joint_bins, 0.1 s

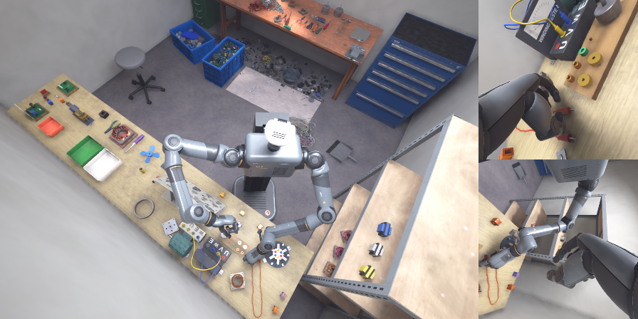R joints 67 116 -70 123 -15 53 40, 459 -200 440, 64 37 -67, -49 87 1, 6, tips 24 32 124, 25 68 125, 6 40 64, -13 38 60. L joints 60 29 -95 88 23 -35 43, 551 -76 25, 22 11 -97, -50 87 -1, 10, tips 18 -28 108, 26 -65 109, 6 -44 75, -13 -41 67. Torso joints 730. Base. Camera 590 -193 1517, -43 2 -90, -1 100 2

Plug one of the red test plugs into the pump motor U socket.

128 128 128 128 128 128 128 16 128 128 128 128 128 128 128 128 128 128 128 128 125 126 128 124 125 130 128 27 128 128 128 128 128 128 128 128 128 128 128 128 128 128 128 128
